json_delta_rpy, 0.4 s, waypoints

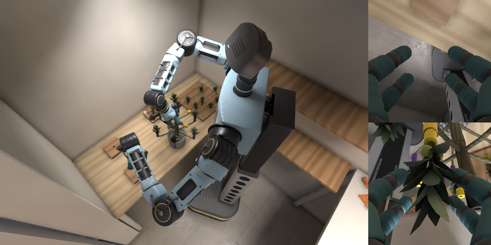R 317 5 347, -33 -25 -91, 60 -80 0, 44, tips 19 -30 131, 19 30 131, -19 30 131, -19 -29 131. L 430 245 244, 0 0 -100, 0 -100 0, 39, tips 19 28 131, 19 -28 131, -19 -28 131, -19 28 131. Base. Camera 101 551 1201, 17 -53 -83, -95 -31 1

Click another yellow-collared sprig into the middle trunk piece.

{"right": {"position": {"x": -26.2, "y": -48.1, "z": 54.2}, "rotation": {"roll": -0.2, "pitch": 0.3, "yaw": 0.0}, "grip": 0.42, "thumb": {"thumb_x": 0.0, "thumb_y": -0.9, "thumb_z": -0.3}, "index": {"index_x": 0.0, "index_y": 1.5, "index_z": -0.2}, "middle": {"middle_x": 0.0, "middle_y": 1.6, "middle_z": -0.1}, "ring": {"ring_x": 0.0, "ring_y": -1.7, "ring_z": -0.1}}, "left": {"position": {"x": 0.1, "y": 0.1, "z": 0.0}, "rotation": {"roll": 0.1, "pitch": 0.0, "yaw": 0.0}, "thumb": {"thumb_x": 0.0, "thumb_y": 0.4, "thumb_z": 0.1}, "index": {"index_x": 0.0, "index_y": -0.2, "index_z": 0.7}, "middle": {"middle_x": 0.0, "middle_y": -0.2, "middle_z": 0.7}, "ring": {"ring_x": 0.0, "ring_y": -0.1, "ring_z": 0.2}}}
